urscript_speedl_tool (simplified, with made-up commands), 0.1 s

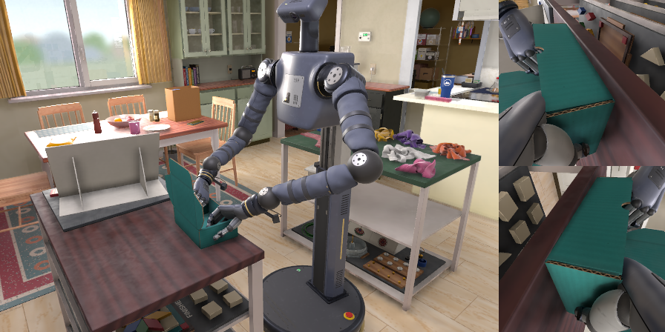R -249 621 1205, -72 60 -35, 44 1 -90, 4, tips 9 42 123, 20 60 123, 3 61 126, -13 62 122, -28 61 109. L -125 623 1033, -63 62 -47, 59 -1 -81, 3, tips 8 -38 124, 24 -56 125, 4 -57 125, -13 -57 121, -29 -57 109. Base. Camera 1468, -1 34 94, 100 2 0

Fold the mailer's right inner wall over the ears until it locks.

right: speedl(in_tool([-0.050, -0.005, -0.049, 0.00, 0.00, 0.00]), a=5)
right: rq_move(253)
right: set_thumb([0.000, 0.000, 0.000])
right: set_index([0.000, 0.000, 0.000])
right: set_middle([0.000, 0.000, 0.000])
right: set_ring([0.000, 0.000, 0.000])
right: set_little([0.000, 0.000, 0.000])
left: speedl(in_tool([-0.047, 0.002, -0.037, 0.00, 0.00, 0.00]), a=5)
left: rq_move(255)
left: set_thumb([0.000, 0.000, 0.000])
left: set_index([0.000, 0.000, 0.000])
left: set_middle([0.000, 0.000, 0.000])
left: set_ring([0.000, 0.000, 0.000])
left: set_little([0.000, 0.000, 0.000])
set_base([0.000, 0.000, 0.00])
